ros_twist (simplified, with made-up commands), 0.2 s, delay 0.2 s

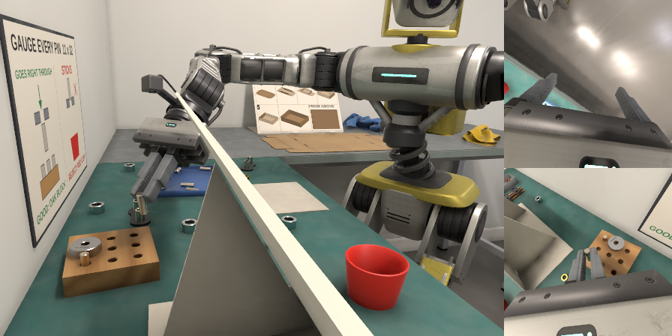R 644 -116 918, 72 28 -63, 36 -93 0, 10. L 303 463 960, 0 0 -100, 0 100 0, 110. Base. Camera 882 324 1096, -69 -67 -28, -70 71 3

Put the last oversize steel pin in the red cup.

right_twist: {linear: {x: -0.175, y: 0.191, z: 0.014}, angular: {x: -0.13, y: 0.30, z: 0.01}}
right_gripper: {position: 0.000}
left_twist: {linear: {x: 0.000, y: 0.000, z: 0.000}, angular: {x: 0.00, y: 0.00, z: 0.00}}
left_gripper: {position: 0.110}
cmd_vel: {linear: {x: 0.000, y: 0.000}, angular: {z: 0.00}}
